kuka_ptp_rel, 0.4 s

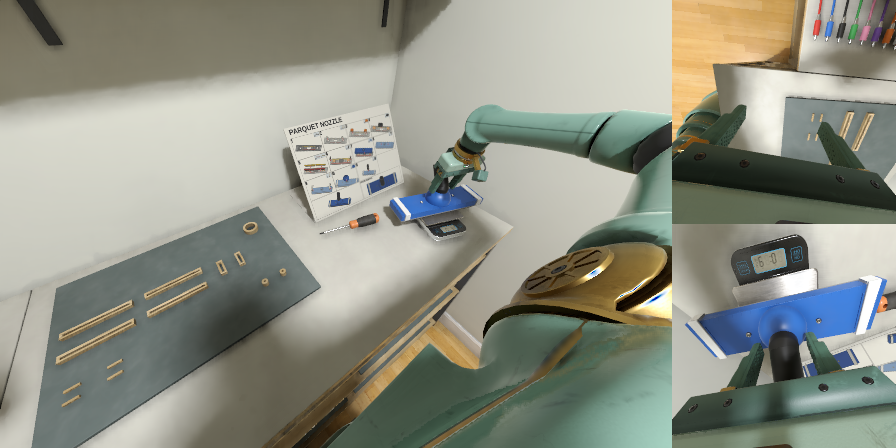R joints 29 97 -34 84 115 -74 31, 415 -651 127, 23 -10 -97, 33 94 -2, 59. L joints 102 76 -91 121 127 -110 -18, 408 355 161, 1 0 -100, 99 -15 1, 100. Torso joints 282. Base. Head -37 44. Camera 154 -49 521, 57 -43 -70, -60 -80 0

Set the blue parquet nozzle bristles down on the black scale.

R: PTP_REL {A1 1.25, A2 2.97, A3 5.81, A4 0.18, A5 5.35, A6 -9.16, A7 2.43}
